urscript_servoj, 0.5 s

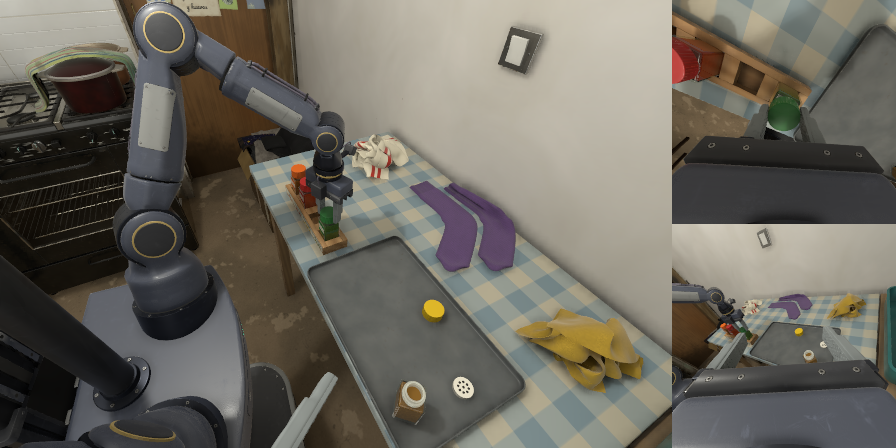R joints 32 -27 -13 125 57 75 86, 318 -265 1167, 71 64 -28, 60 -76 -24, 110. L joints 20 24 23 105 -35 59 -128, 436 253 924, 0 0 -100, 50 -86 0, 43. Torso joints 482. Base. Camera 264 -300 1453, 23 67 -70, 95 -32 1
servoj([0.5528, -0.4667, -0.2217, 2.1777, 0.9878, 1.3127, 1.4997]) # right
rq_move(0) # right
servoj([0.3486, 0.4118, 0.4089, 1.8311, -0.6076, 1.0305, -2.2390]) # left
rq_move(155) # left
set_torso([0.482])
set_base([0.000, 0.000, 0.0000])

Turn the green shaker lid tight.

servoj([0.5529, -0.4674, -0.2210, 2.1768, 0.9875, 1.3131, 1.5014]) # right
servoj([0.3497, 0.4099, 0.4112, 1.8339, -0.6076, 1.0307, -2.2489]) # left
rq_move(125) # left
set_base([0.000, 0.000, -0.0003])
